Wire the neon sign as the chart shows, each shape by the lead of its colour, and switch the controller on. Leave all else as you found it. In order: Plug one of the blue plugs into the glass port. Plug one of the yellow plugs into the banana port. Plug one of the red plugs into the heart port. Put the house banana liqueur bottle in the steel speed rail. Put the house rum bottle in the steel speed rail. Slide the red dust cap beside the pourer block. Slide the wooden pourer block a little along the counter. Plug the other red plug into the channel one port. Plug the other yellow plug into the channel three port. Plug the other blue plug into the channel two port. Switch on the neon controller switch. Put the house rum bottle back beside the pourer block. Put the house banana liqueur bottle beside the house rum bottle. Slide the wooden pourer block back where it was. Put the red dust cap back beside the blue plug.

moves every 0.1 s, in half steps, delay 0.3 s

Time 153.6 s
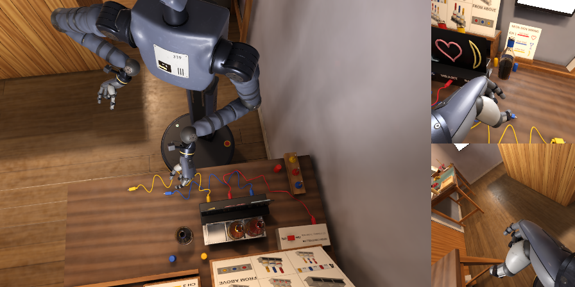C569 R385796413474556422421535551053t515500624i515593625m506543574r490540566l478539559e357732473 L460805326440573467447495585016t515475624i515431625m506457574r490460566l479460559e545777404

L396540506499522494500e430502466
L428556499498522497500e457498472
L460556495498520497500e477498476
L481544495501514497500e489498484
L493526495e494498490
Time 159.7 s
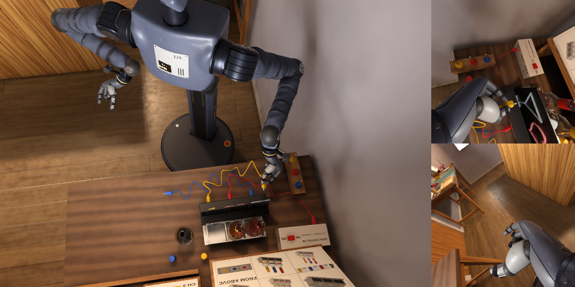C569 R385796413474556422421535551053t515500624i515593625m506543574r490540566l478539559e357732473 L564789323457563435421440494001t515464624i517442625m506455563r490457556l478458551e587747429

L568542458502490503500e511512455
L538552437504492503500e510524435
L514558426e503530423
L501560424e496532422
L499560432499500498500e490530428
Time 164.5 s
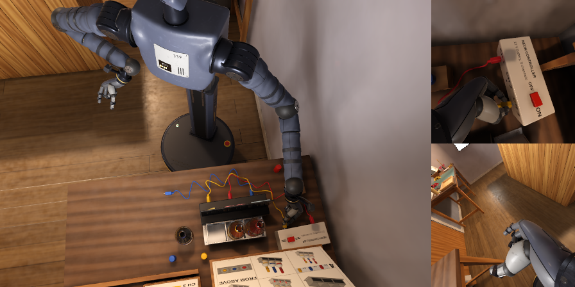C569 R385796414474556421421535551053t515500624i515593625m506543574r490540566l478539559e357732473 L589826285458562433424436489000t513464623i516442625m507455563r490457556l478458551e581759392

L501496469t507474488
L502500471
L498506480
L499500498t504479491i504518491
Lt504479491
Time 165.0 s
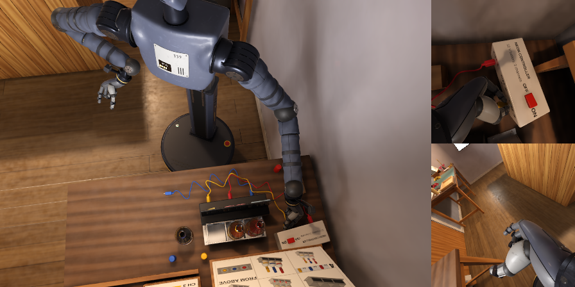C569 R385796414474556422421535551053t515500624i515593625m506543574r490540566l478539559e357732473 L589824281459560432424436489000t515458621i517450622m507455563r490457556l478458551e580760389

Lt504479491i504520490
Li504520489
Lt504478490i504520489
hold
Lt501503502i499495503m500501512r500503511l501503508
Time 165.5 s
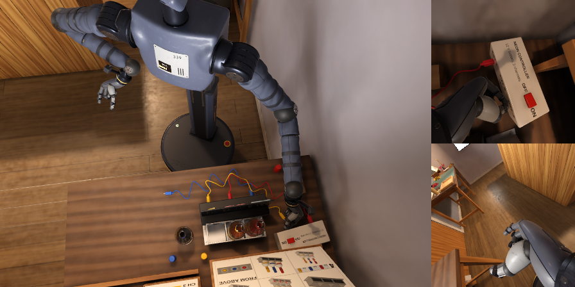C569 R385796414474556422421535551053t515500624i515593625m506543574r490540566l478539559e357732473 L589825281459560432424436489000t514458622i517450623m506455563r490457556l478458551e580760389

Lt501502502
Li500496503
L500500500t501502500i500492502r500500502
L504490511501500497500i499491502
L514480524502498492500
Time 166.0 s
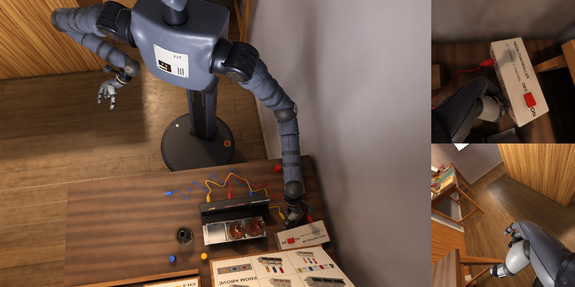C569 R385796414474556422421535551053t515500624i515593625m506543574r490540566l478539559e357732473 L589824281459560432424436489000t514462624i517450625m507456574r490460566l479461559e580760389

L525472536504498482500i499498500
L538472539502498476500t500500501i500502499
L548484533504496470500
L556496522504494466500t500499500
L557504516503496464500i500501500
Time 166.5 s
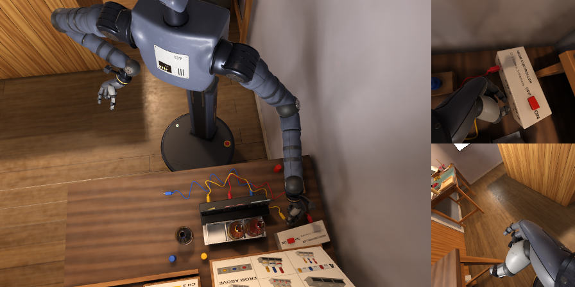C569 R385796413474557422421535551053t515500624i515593625m506543574r490540566l478539559e357732473 L593820287465565432419443487000t515463624i516442626m506456575r490460566l479461559e582759394

L559504515506496465500t500499500i500501500e504496503
L558502518506494465500t500499500e503498501
L557502516504494466500e498502497
L553508509503496469500
L545512495502498476500
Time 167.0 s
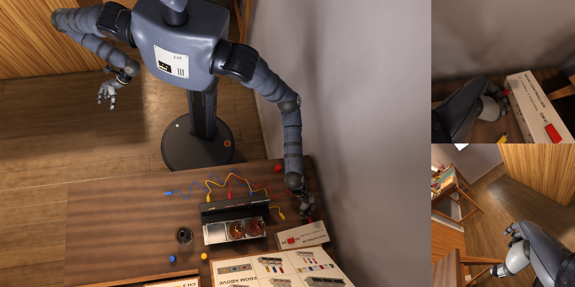C569 R385796413474557422421535551053t515500624i515593625m506543574r490540566l478539559e357732473 L611819293493575435405475481000t515462624i516444626m506456575r490460566l479461559e584758398

L528516480502498487500
L516514471
L513508474
L515502482
L518498479
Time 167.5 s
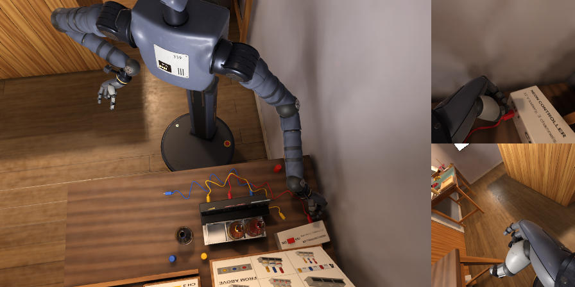C569 R385796413474556422421535551053t515500624i515593625m506543574r490540566l478539559e357732473 L621822291508577436403492479000t515462624i516444626m506456575r490460566l479461559e582759394

L519496476
L517496472i499495502
L511498475i499494502
hold
L503498485i499495501
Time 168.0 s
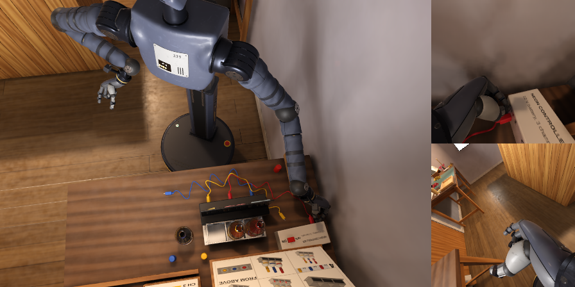C569 R385796414474556421421535551053t515500624i515593625m506543574r490540566l478539559e357732473 L625823289508577437403493478000t514462624i517448625m506456575r490460566l479461559e582759387

Lt502501501
Li499496501
hold
L502500487t503502501
L506500485
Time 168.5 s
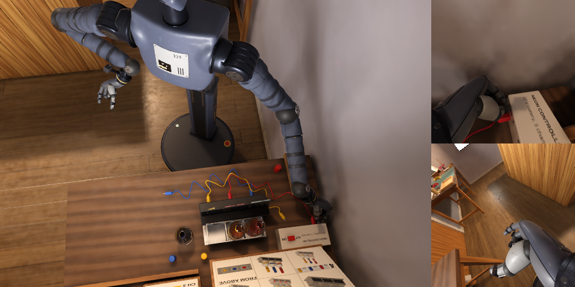C569 R385796414474556422421535551053t515500624i515593625m506543574r490540566l478539559e357732473 L626823288508577437403493479000t513460624i516444626m506456575r490460566l479461559e581759386

L505494488t504503501
L501484497i500498501
L492468511t505503500i500499500e519488530
L481454527497500502500t506502500e524486546
L458458532495498507500t503501500i500502499e511496549
L432476522493494513500t498499500i500502499e493510536
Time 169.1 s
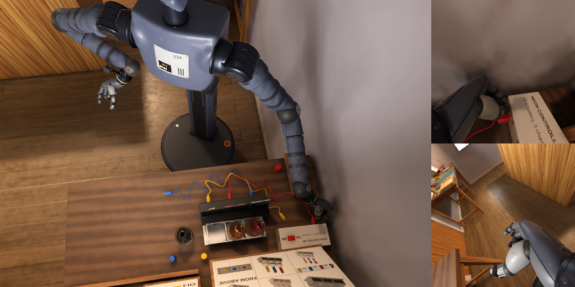C569 R385796413474557422421535551053t515500624i515593625m506543574r490540566l478539559e357732473 L626820288508577436403492479000t515462625i516442627m506456575r490460566l479461559e583757389

L415492511493494516500e478522526
L410502507492494518500i500501500e470526524
L416512513493494516500e468526525
L423522522493496513500e467524527
L435530532496498509500
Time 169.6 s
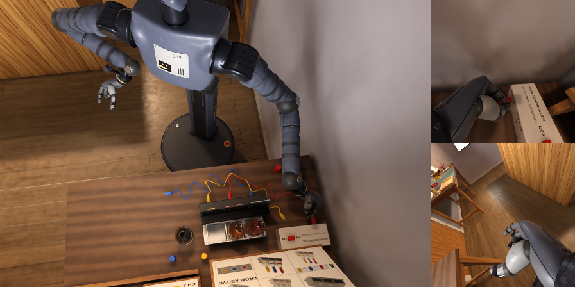C569 R385796413474556422421535551053t515500624i515593625m506543574r490540566l478539559e357732473 L607814293502573432405480475000t516462625i516444625m506456575r490460566l479461559e581760399

L449534535497498506500
L460530531
L471524523499500503500
L483516514499500503500
hold
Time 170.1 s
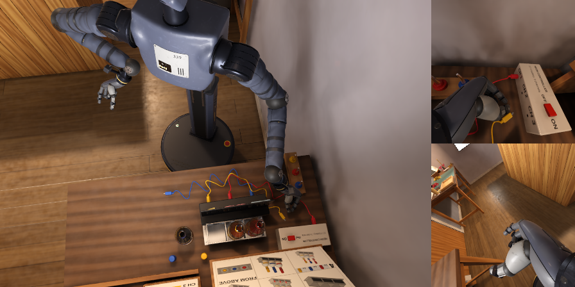C569 R385796414474556422421535551053t515500624i515593625m506543574r490540566l478539559e357732473 L592820300499571429408472473000t516462624i516444626m506456575r490460566l479461559e574765405

L498502501
hold
hold
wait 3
L498508492500498500500
L496516481e495506478
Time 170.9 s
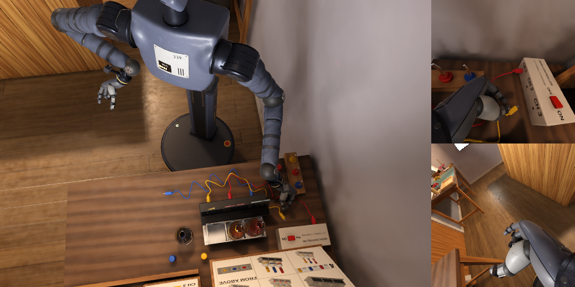C569 R385796413474557422421535551053t515500624i515593625m506543574r490540566l478539559e357732473 L589823303498571429408471474000t516462624i516444626m506456575r490460566l479461559e571767408

L495526475501496502500e490508466
L496530472501494502500
L496528481
L498520492
L500512500
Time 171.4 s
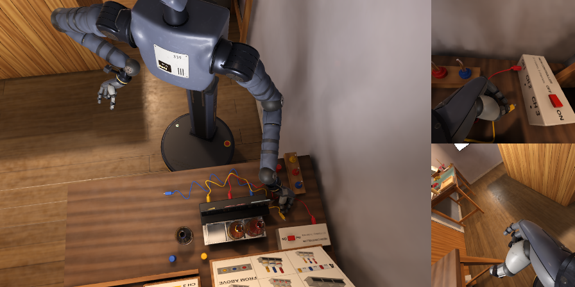C569 R385796413474556422421535551053t515500624i515593625m506543574r490540566l478539559e357732473 L588827298499571429409470471000t516462624i516444626m506456575r490460566l479461559e569768404

L501508502
hold
L500504500t499499500
Lt498499500
hold
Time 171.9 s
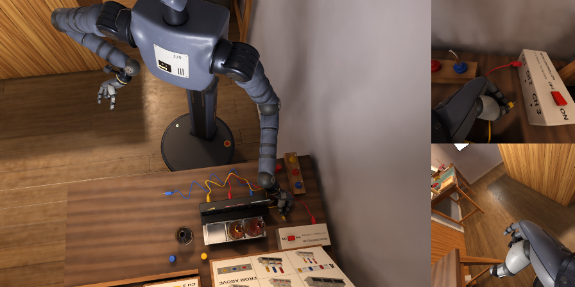C569 R385796414474556422421535551053t515500624i515593625m506543574r490540566l478539559e357732473 L588831297500571429409470471000t516463625i516444626m506456575r490460566l479461559e567770400

hold
Lt497498499
hold
hold
L501504506502504499500t497498499
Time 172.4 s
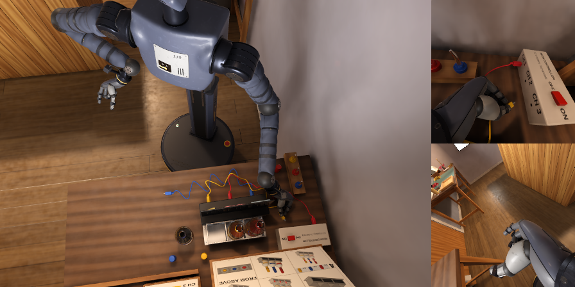C569 R385796413474556422421535551053t515500624i515593625m506543574r490540566l478539559e357732473 L588831297500571429409470471000t516463625i516444626m506456575r490460566l479461559e566770400

L501504513502510499500
L499504523500516500500t496498499
L500504530500520500500
L502504533502520499500t495498499
L502500529500520500500t500500501e535474533
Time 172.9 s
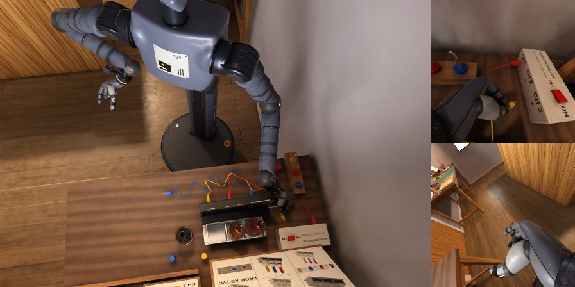C569 R385796413474557422421535551053t515500624i515593625m506543574r490540566l478539559e357732473 L587831299495570429407470477000t516462624i516444626m506456575r490460566l479461559e569768404

L501500527500520500500t502501501
L499500523500518500500
L499500519500514500500
L498498513500510500500
L499500507500506500500t501500500
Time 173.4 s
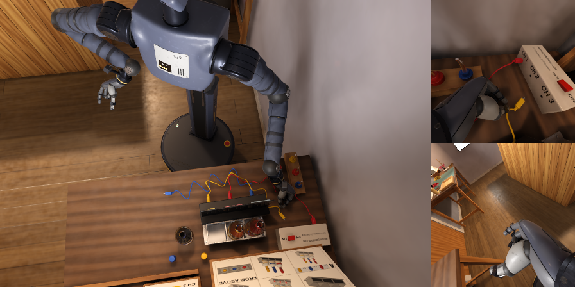C569 R385796413474556422421535551053t515500624i515593625m506543574r490540566l478539559e357732473 L587832307483571432405471493000t514461625i516444626m506456575r490460566l479461559e576762413

hold
hold
hold
L499490498500498500500t500508500i499493500
L500480496500494500500t500513500i499487500
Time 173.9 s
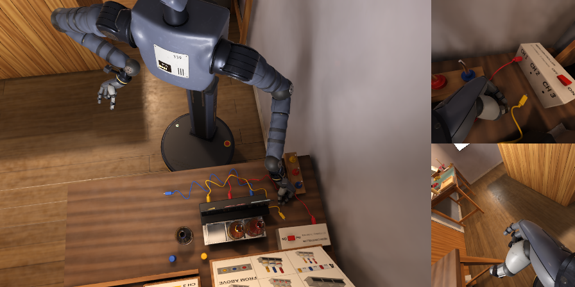C569 R385796413474556422421535551053t515500624i515593625m506543574r490540566l478539559e357732473 L587832308480571432404471498000t515461625i516444626m506456575r490460566l479461559e578761414

L499476487502486499500i499489500
L501476477502478499500
L499484466500472500500
L497496463501470497500e463532450
L495508466501474497500
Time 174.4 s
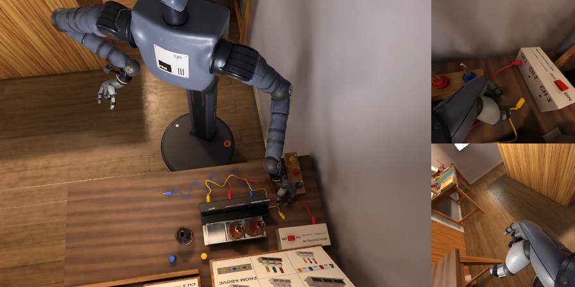C569 R385796414474556422421535551053t515500624i515593625m506543574r490540566l478539559e357732473 L587828307485571432405471491014t515473625i515433626m507456575r490460566l479461559e577761414

L496516472499482498500
L497520486500490500500
L497520495
L498516497
L499510498
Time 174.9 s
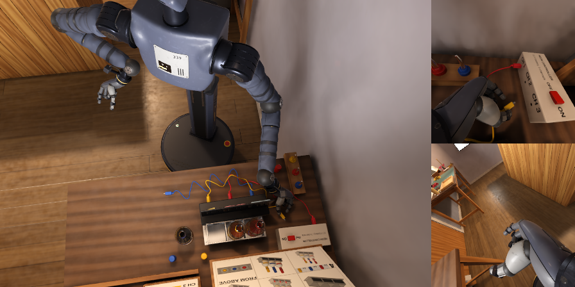C569 R385796413474557422421535551053t515500624i515593625m506543574r490540566l478539559e357732473 L587829298501571430409472471015t515474625i515432626m507456575r490460566l479461559e568769403

L499506498
hold
hold
Lt500494500i500505500
Li500506500
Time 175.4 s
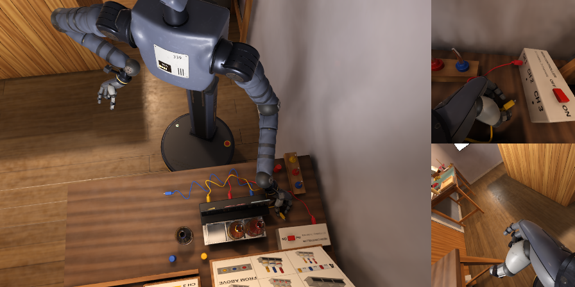C569 R385796413474557422421535551053t515500624i515593625m506543574r490540566l478539559e357732473 L587832297501572430409472470015t515474625i515432626m507456575r490460566l479461559e566770400

Lt500494500i501506500
Lt500495500i501506500
Lt500495500i501506500
Lt500500499i501506500
Lt500498499i500503499
L500502500t500493498i501506498m500500498r500500499l500500499
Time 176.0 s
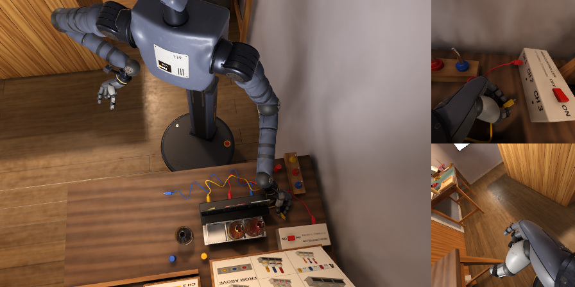C569 R385796413474556422421535551053t515500624i515593625m506543574r490540566l478539559e357732473 L587832297501572430409472470005t515468625i516439626m507456575r490460566l479461559e566770400

Lt500491498i501507497m500500497r500500497l500500497
L500502500i501506498m500500497
Li500504499m500500497r500500497l501500497
L500504500i500504499m500500497r500500497
Lm500500497r500500497l501499498
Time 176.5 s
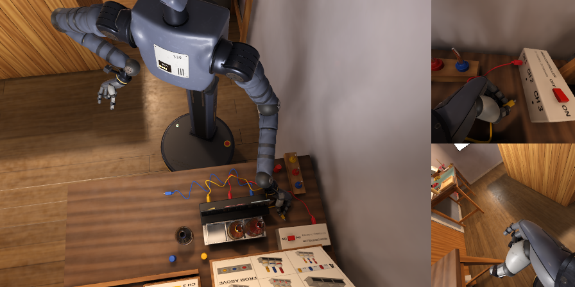C569 R385796413474556422421535551053t515500624i515593625m506543574r490540566l478539559e357732473 L587832297501572430409472470000t516463624i517446625m507456572r490460564l479461557e566770400

Lt499495499i501505498m500500497r500500497l500499498
Lm500500497r500499498
hold
Lm500500497r500499499l500499499
hold
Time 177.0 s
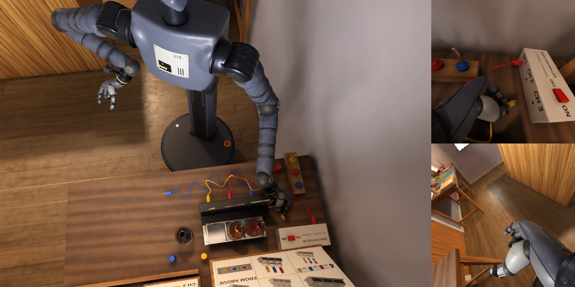C569 R385796413474556422421535551053t515500624i515593625m506543574r490540566l478539559e357732473 L587832298501571430409472470000t517462624i516446625m507456568r490460560l479460554e566770400

Lt499495498r499499499
hold
L499504507500506500500
L499502514500514500500
L499502523502522499500
L499502528502526499500e541474537
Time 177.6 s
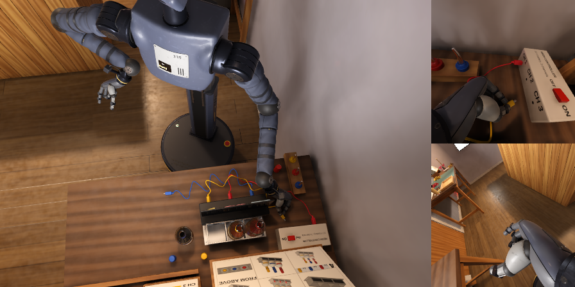C569 R385796413474556422421535551053t515500624i515593625m506543574r490540566l478539559e357732473 L587832298501571430409472470000t517462624i517446625m507456564r490459558l479459553e566770401

L498502533500530500500
L498502533501530502500
L498502529501528502500
L498502524500526500500
L498502522500520500500
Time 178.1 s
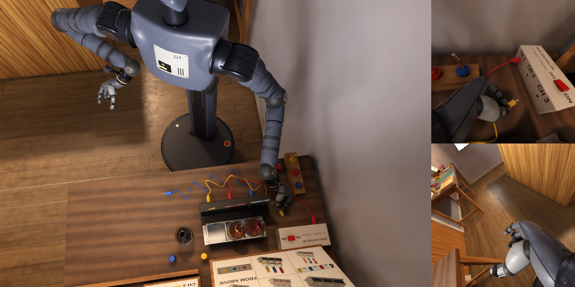C569 R385796413474556422421535551053t515500624i515593625m506543574r490540566l478539559e357732473 L586832303488572431405473489000t517463624i517446624m507456564r490459558l479459553e574765409

L500502516500514500500
L500502509500508500500
hold
hold
hold
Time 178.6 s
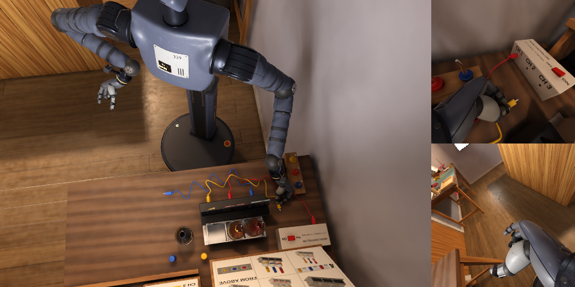C569 R385796413474556422421535551053t515500624i515593625m506543574r490540566l478539559e357732473 L585832309474571435404472508000t517463624i517446624m507456564r490459558l479459553e581758415

L500496500t498496499i500503499m500500501
L500492500t498502500i499496500m500499503r500500502l500500502
L497490502500492491500t499509501i499488501m500500504r500500504l500501503e490508503
L495492503500486484500t499512501i498486501m499501508r500501504l501503504e467524507
L491492505498480480500i499490501r500500502l501502504e449536508
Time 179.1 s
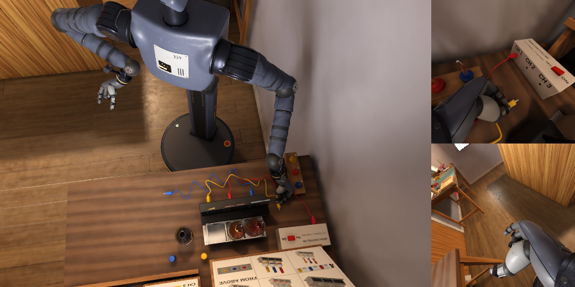C569 R385796413474557422421535551053t515500624i515593625m506543574r490540566l478539559e357732473 L585832310473572436404472509000t516463624i516446624m507456565r490459558l479459553e582758416

L490490506497478479500m500500505r500500502
L490492506496478477500r500500502
L492494507498478476500i500499500r500500502l500500501
L494496506498482480500r500500502l500500501
L495496503498486488500
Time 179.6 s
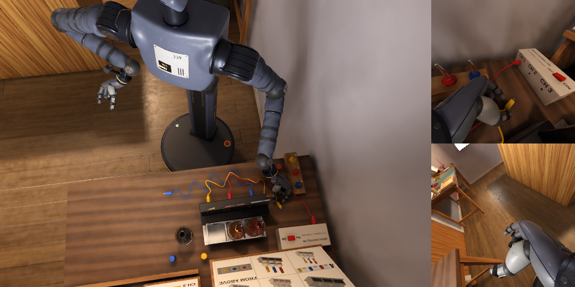C569 R385796413474557422421535551053t515500624i515593625m506543574r490540566l478539559e357732473 L584829311494574432401488495015t515474625i515432626m506456574r490459563l479462558e573764417

L497498502499492494500r500501501l500499501
hold
L500500500
hold
hold
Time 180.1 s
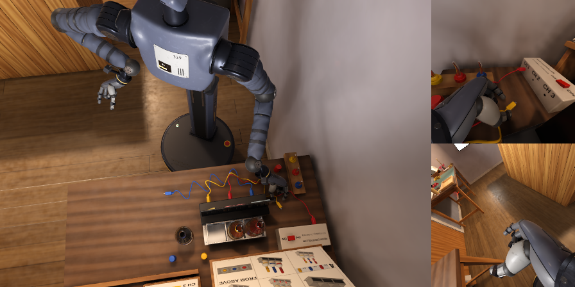C569 R385796413474556422421535551053t515500624i515593625m506543574r490540566l478539559e357732473 L583828312512572432402500482016t515475625i515432626m507456574r490460566l478461560e563770416

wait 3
L501502497500492500500
L502504495498484501500
L501506490497476504500e473518472
L500510488496470505500e465520462
L498516488496470505500e460520458
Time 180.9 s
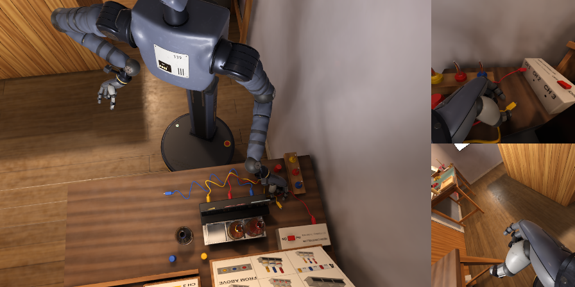C569 R385796413474556422421535551053t515500624i515593625m506543574r490540566l478539559e357732473 L583828312515572432402500478016t515475625i515432626m507456574r490460566l478461560e562770415

L498522488497474504500t500494500i500505500
L500518491498484501500
L500512496t500494500i500506500
L502504499500498500500t500494500i500506500
Lt500494500i500506500
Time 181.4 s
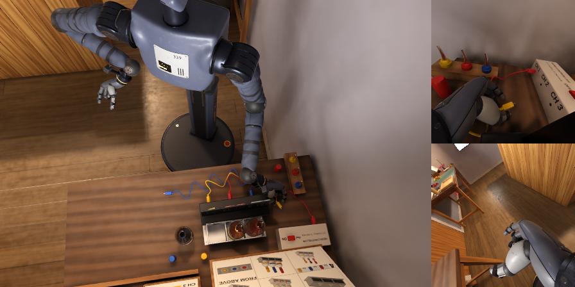C569 R385796413474557422421535551053t515500624i515593625m506543574r490540566l478539559e357732473 L584832309528571435410495456012t515472625i515434626m507456574r490460566l478461560e553775406

L500500500t500494500i501506500
Lt501492498i502508498
Lt502480493i504520493m500500497r500499498l501500498
Lt503469487i505530486r500500497
Lt504468485i505532484m500500497r500500497l501500497
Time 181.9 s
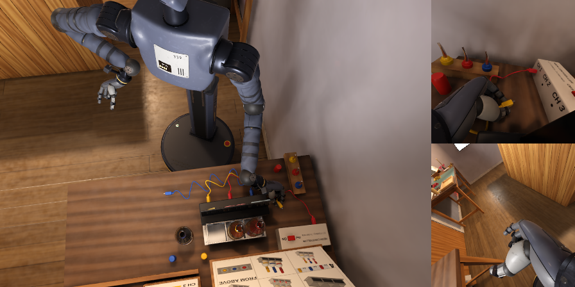C569 R385796413474556422421535551053t515500624i515593625m506543574r490540566l478539559e357732473 L584833309530570436411495454003t515466625i516440626m507456574r490460566l478461560e551776404

Li504532484m500500497r500500497
Lm500500497r500500497l501500498
Lm500500497r500500497l501500498
L501500502499500503500
L503494501498504508500m500500497r500499497l500500498
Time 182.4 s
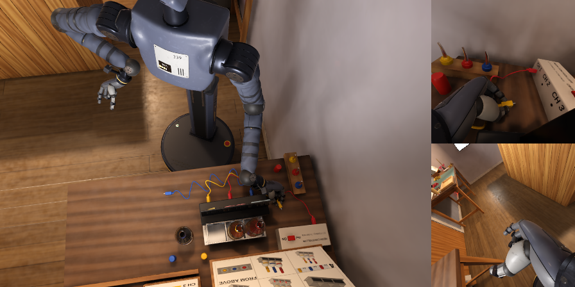C569 R385796413474556422421535551053t515500624i515593625m506543574r490540566l478539559e357732473 L584833308530570435411495454000t513463624i516441626m507456569r490460561l479461556e551776404

L504488500497506515500
L508482498495510524500m500500497r500499498l500500498
L510478497493514529500
L513476495492514532500m500499497r500499498l500499498
L513478490492514532500e549476518
L512482480492516532500
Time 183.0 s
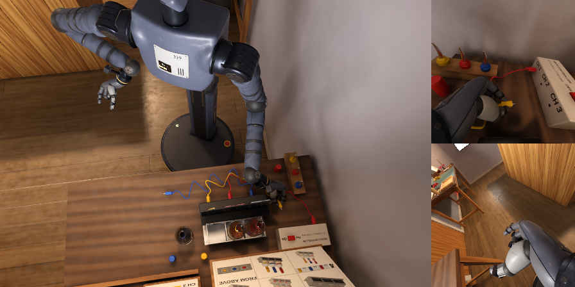C569 R385796413474557422421535551053t515500624i515593625m506543574r490540566l478539559e357732473 L584831308516572432410482460000t512463624i516441626m507456565r490459558l479461553e557773409

L512490468492516532500r499498499l500499499
L515496457492514532500
L516500450493512529500
L511502455497508520500
L507504464499504510500
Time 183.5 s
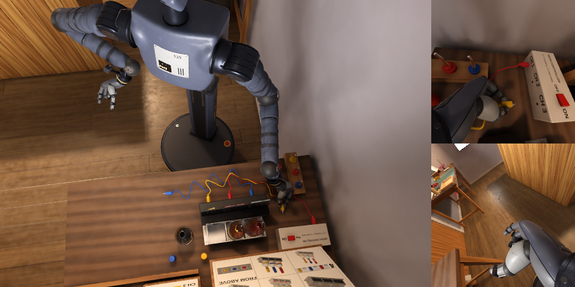C569 R385796413474556422421535551053t515500624i515593625m506543574r490540566l478539559e357732473 L586826304488568427414456473000t511463624i516441626m507455563r490458556l478459551e567769411

L504502475499502503500
L502502483
hold
hold
L500500500
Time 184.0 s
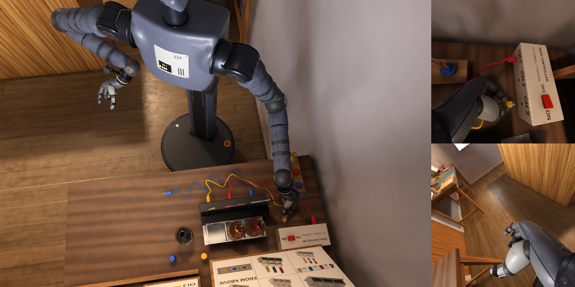C569 R385796413474557422421535551053t515500624i515593625m506543574r490540566l478539559e357732473 L588827293474562426421442480000t511463624i516441626m507455563r490457556l478459551e572766402

hold
hold
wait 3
L499498494503496501500
L498496488504492500500
L497494486504490500500e495504480
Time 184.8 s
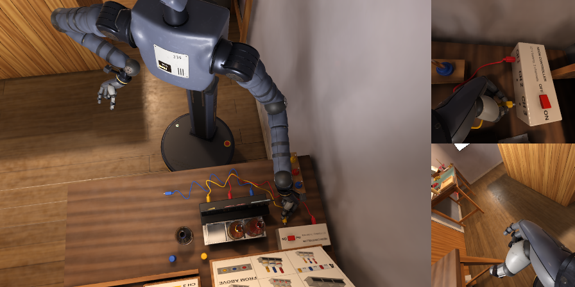C569 R385796413474556422421535551053t515500624i515593625m506543574r490540566l478539559e357732473 L588827292474562426421443480000t511463624i516441626m507455563r490457556l478459551e572766400

L497496490504492500500
L499498494
L502500499500498500500
hold
L500498500
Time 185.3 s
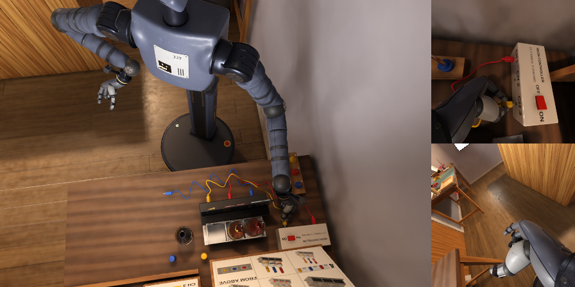C569 R385796413474557422421535551053t515500624i515593625m506543574r490540566l478539559e357732473 L588826289478565427422443473000t511463624i516441626m507455563r490457556l478459551e571767397

hold
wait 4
L500500496t509470486
L501502493
L501500493
hold
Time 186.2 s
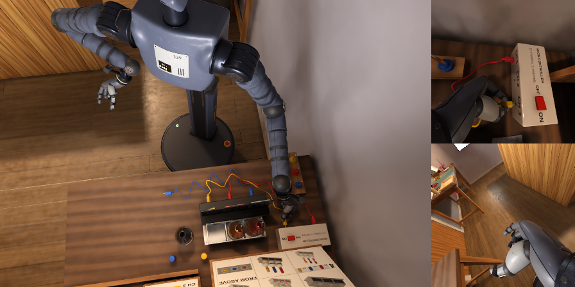C569 R385796413474556422421535551053t515500624i515593625m506543574r490540566l478539559e357732473 L588826289479565427422443473000t511463624i516441626m507455563r490457556l478459551e571768396

hold
hold
L501500481
L502500467
L502498471
